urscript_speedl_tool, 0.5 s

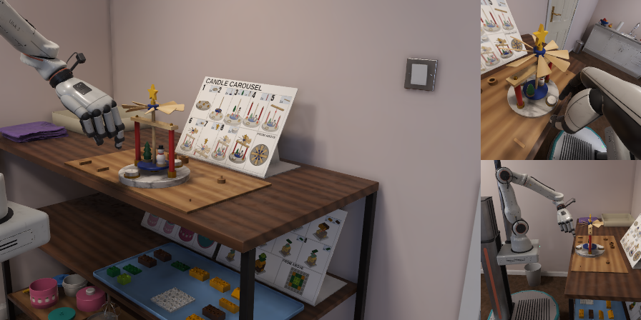R -362 326 1354, 16 95 25, 85 -1 -52, 29, tips 22 31 177, 22 102 178, 9 62 105, -14 58 94, -30 55 85. Base. Camera 456, 1 27 96, 100 -3 0

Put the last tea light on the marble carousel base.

speedl(in_tool([-0.006, -0.123, -0.095, 0.09, -0.10, -0.37]), a=5)
rq_move(200)
set_thumb([0.000, 0.000, 0.000])
set_index([0.000, 0.000, 0.000])
set_middle([0.000, 0.000, 0.000])
set_ring([0.000, 0.000, 0.000])
set_little([0.000, 0.000, 0.000])
set_base([0.000, 0.000, 0.000])
